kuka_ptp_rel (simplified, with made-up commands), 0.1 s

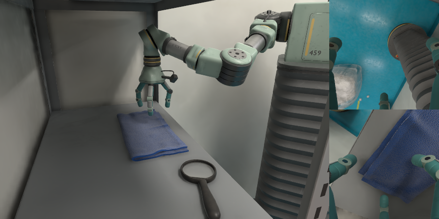R joints 71 5 75 95 57 137 72, 398 -545 998, 0 0 -100, 78 -62 0, 101, tips 0 -58 147, 50 29 146, -50 29 146. L joints 112 36 -96 116 -106 108 -46, 418 141 1152, 0 0 -100, 0 -100 0, 142, tips 0 82 147, 71 -41 147, -71 -41 147. Torso joints 447. Camera 1093 -154 1275, -84 -42 -34, -44 90 0

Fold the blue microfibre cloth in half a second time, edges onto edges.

R: PTP_REL {A1 -0.01, A2 0.10, A3 0.17, A4 0.50, A5 0.17, A6 0.03, A7 -0.22}
R: GRIP(100.4)
